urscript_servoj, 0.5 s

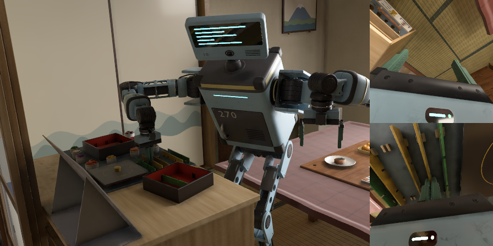R joints 121 59 -101 120 -96 81 -8, 442 -270 34, -1 0 -100, 94 -34 -1, 3. L joints 141 92 -90 125 -80 105 -132, 355 445 188, 0 0 -100, -25 97 0, 110. Torso joints 332. Base. Camera 1585 785 613, -78 -57 -26, -58 81 -6
servoj([2.1186, 1.0278, -1.7553, 2.0962, -1.6720, 1.4130, -0.1463]) # right
rq_move(249) # right
servoj([2.4533, 1.6078, -1.5706, 2.1796, -1.3980, 1.8392, -2.2966]) # left
rq_move(0) # left
set_torso([0.332])
set_base([0.000, 0.000, 0.0000])

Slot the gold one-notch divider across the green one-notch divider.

servoj([2.2155, 0.9839, -1.6571, 2.0750, -1.5285, 1.5377, -0.2310]) # right
rq_move(255) # right
servoj([2.4529, 1.6073, -1.5710, 2.1786, -1.3984, 1.8387, -2.2972]) # left
set_base([0.000, 0.000, -0.0002])
